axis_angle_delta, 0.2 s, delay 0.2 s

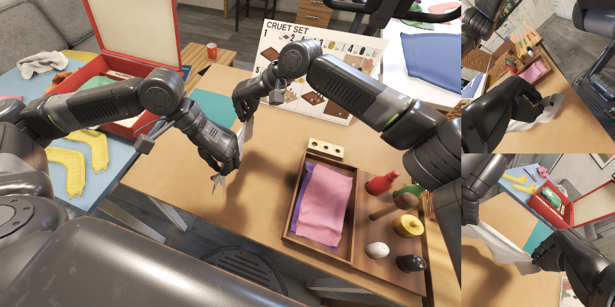R 479 132 177, 0 0 -100, 3 100 0, 0, tips 14 42 125, 22 52 126, 3 50 127, -13 47 122, -28 49 109. L 293 137 177, 0 -1 -100, 3 100 -1, 1, tips 15 -41 123, 21 -56 124, 4 -58 125, -13 -53 122, -28 -55 109. Base. Head 20 54. Camera 80 24 608, 51 20 -83, 34 -94 -2

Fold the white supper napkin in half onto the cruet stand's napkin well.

right position: 0.1 0.0 0.0; gripper: 0.0; thumb: 0.4 2.3 -0.9; index: -0.2 -1.3 -0.5; middle: 0.1 -1.0 -0.4; ring: 0.0 0.0 0.0; little: 0.0 0.0 0.0
left position: 0.0 0.0 0.0; gripper: 0.0; thumb: 0.1 -0.7 -0.3; index: 0.0 0.6 -0.2; middle: 0.0 0.2 -0.1; ring: 0.0 0.0 0.0
base: -0.2 -3.8 -1.2
head: -0.1 0.0
